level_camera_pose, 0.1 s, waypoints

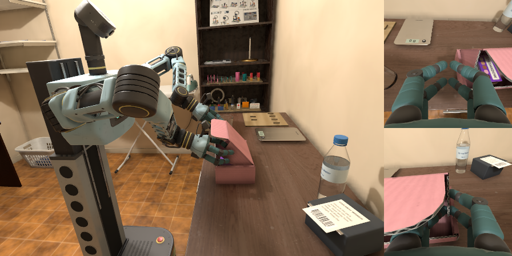R 102 362 664, 92 38 -14, -17 4 -99, 0, tips 19 -7 128, 19 6 129, -19 7 128, -19 -6 129. L 101 340 912, 78 61 -16, -17 -3 -98, 3, tips 19 10 130, 19 -9 129, -19 -9 129, -19 8 129. Base. Camera 1270, -2 36 93, 100 7 0
R526591416592538486483504401000t500500500i500500500m500500500r500500500 L525585478578561484483497402003t500500500i500500500m500500500r500500500 B500500500

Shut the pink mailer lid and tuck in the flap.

R526591416591538485483504402000t500511494i500475483m500478486r500524484 L537581478552580471477480405000t500496499i500506498m500505498r500495498
